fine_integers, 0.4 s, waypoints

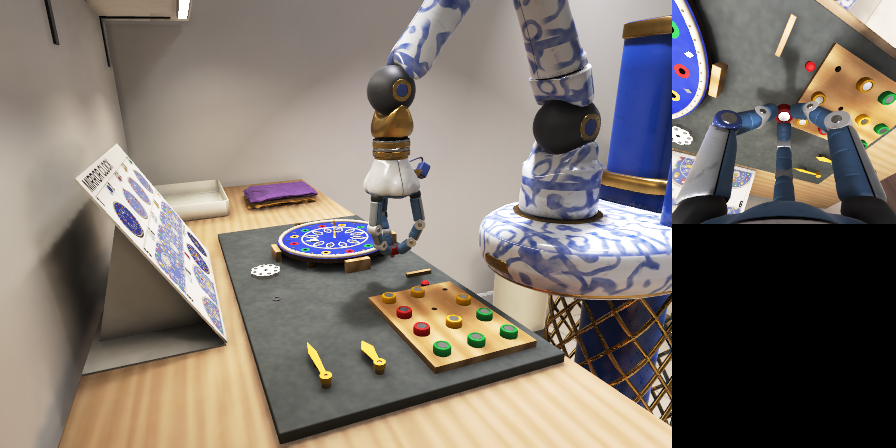R 428 16 917, 0 1 -100, 6 100 1, 15, tips 0 -16 146, 14 8 146, -12 7 146. Base. Camera 741 656 1176, -30 -91 -29, -94 33 -4
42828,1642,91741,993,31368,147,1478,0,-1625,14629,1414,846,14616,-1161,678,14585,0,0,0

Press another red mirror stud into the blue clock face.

44460,-8316,91574,1000,31356,51,53,0,256,13610,-881,-556,13116,1115,-614,12999,-12,-24,-1
